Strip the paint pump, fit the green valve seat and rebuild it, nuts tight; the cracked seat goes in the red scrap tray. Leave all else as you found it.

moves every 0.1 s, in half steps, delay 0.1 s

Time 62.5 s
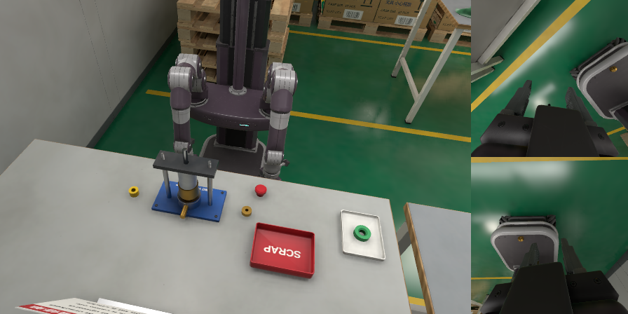C545 R465783504505597525400504504046e461658508 L551770465500600500451500587070e553650496

R589554540528512495500
R589554539528512495500
R589556539528512497500
R587556538528512497500
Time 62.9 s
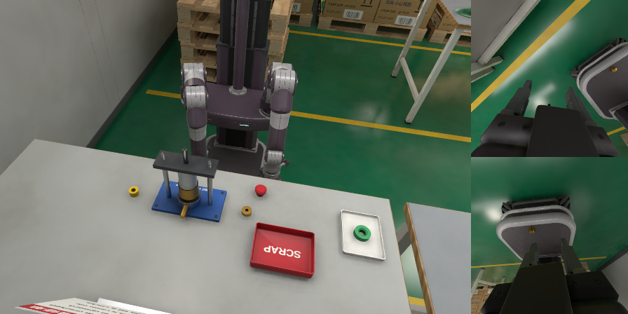C545 R486797513510588546401504515046e478678500 L551770465500600500451500587070e553650496

R585558540526512496500
R576564543525510498500
R565570545521510497500
R549570543515508498500
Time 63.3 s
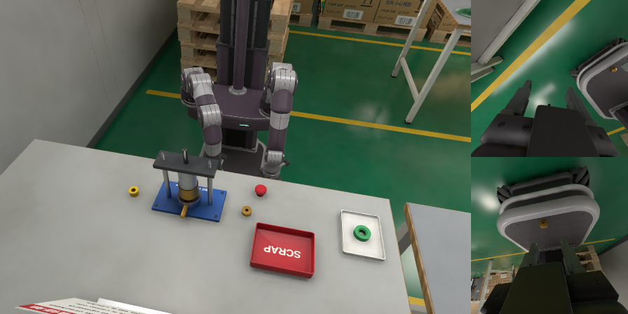C545 R501809521514579560402500522046e488693499 L551770465500600500451500587070e553650496

R534564539511506499500
R520548528
R511530515
R504514507
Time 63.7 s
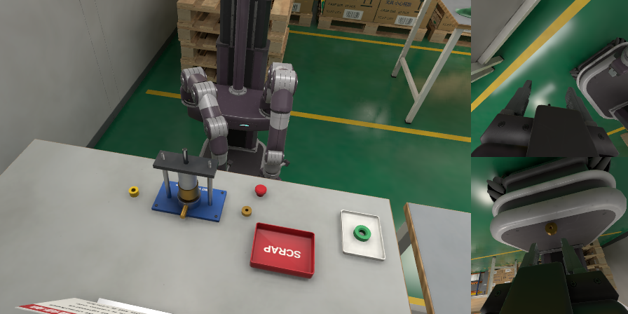C545 R507821528516574565403499525046e494709502 L551770465500600500451500587070e553650496

hold
hold
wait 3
R500500500
R500500498
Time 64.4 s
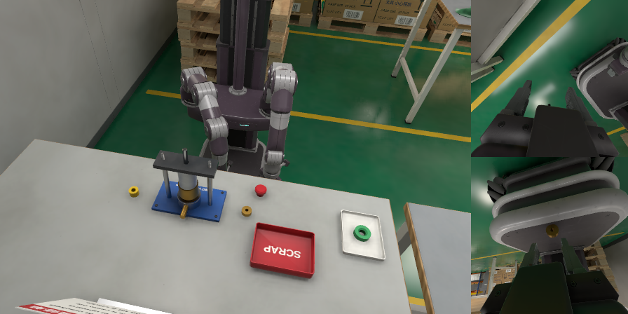C545 R507822529516575565403500525046e494711502 L551770465500600500451500587070e553650496

hold
hold
hold
R495512511500500498500
R493524519
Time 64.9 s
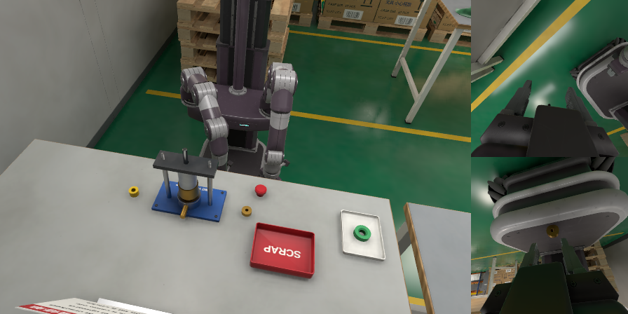C545 R507822528516575565403500525046e494711502 L551770465500600500451500587070e553650496

R493534521
R494538515
R496532507
R498520501
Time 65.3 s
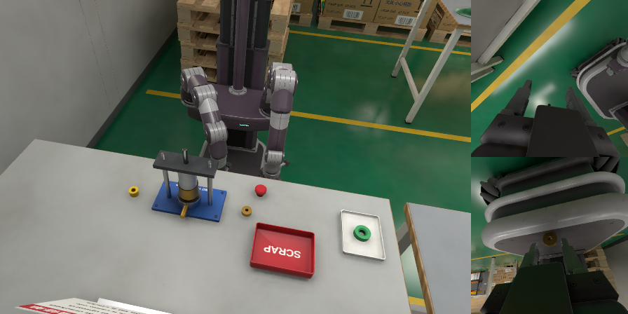C545 R506830532517574565403500525046e493719504 L551770465500600500451500587070e553650496

hold
R500502500
hold
hold
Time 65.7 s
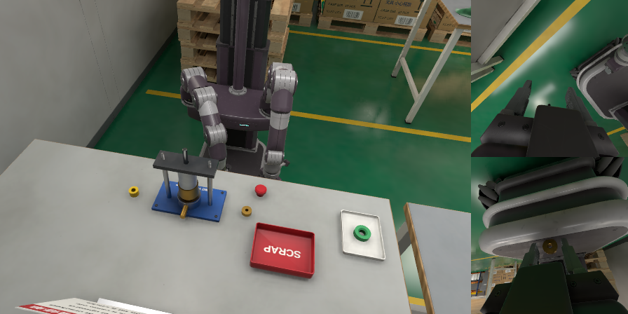C545 R506832532517574565403500525046e493721504 L551770465500600500451500587070e553650496

hold
R499498504500502500500
R499498506500502500460
R499500504500500500460
R500500502500500500460
